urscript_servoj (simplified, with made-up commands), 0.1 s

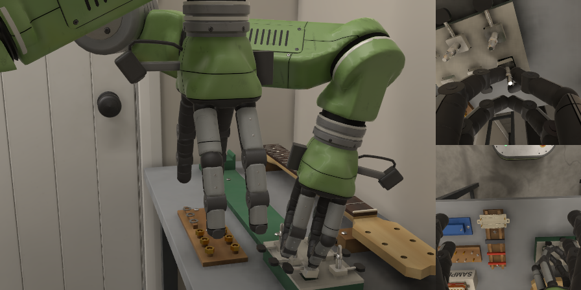R joints -16 -51 93 73 115 154 41, 371 -116 1055, 0 0 -100, 0 100 0, 126, tips 18 -74 147, 18 74 147, -18 74 147, -18 -74 147. L joints -25 22 43 22 137 126 -128, 510 -7 927, -23 8 -97, -32 -95 -1, 2, tips 19 9 147, 18 -10 146, -18 -6 145, -18 6 145. Torso joints 831. Base. Camera 258 -579 1222, 23 94 -24, 97 -24 0
right: servoj([-0.2781, -0.8882, 1.6265, 1.2701, 2.0033, 2.6874, 0.7109])
right: rq_move(0)
right: set_thumb([0.018, -0.074, 0.147])
right: set_index([0.018, 0.074, 0.147])
right: set_middle([-0.018, 0.074, 0.147])
right: set_ring([-0.018, -0.074, 0.147])
left: servoj([-0.4332, 0.3887, 0.7496, 0.3819, 2.3880, 2.1953, -2.2378])
left: rq_move(250)
left: set_thumb([0.019, 0.009, 0.147])
left: set_index([0.018, -0.010, 0.146])
left: set_middle([-0.018, -0.006, 0.145])
left: set_ring([-0.018, 0.006, 0.145])
set_torso([0.831])
set_base([0.000, 0.000, 0.0000])

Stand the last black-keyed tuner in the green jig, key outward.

right: servoj([-0.2777, -0.8905, 1.6268, 1.2725, 2.0034, 2.6875, 0.7105])
left: servoj([-0.4283, 0.3966, 0.7369, 0.3795, 2.4030, 2.1904, -2.2433])
left: rq_move(255)
left: set_thumb([0.019, -0.001, 0.142])
left: set_index([0.018, 0.005, 0.140])
left: set_middle([-0.018, 0.004, 0.140])
left: set_ring([-0.018, -0.005, 0.140])
set_base([0.000, 0.000, -0.0001])
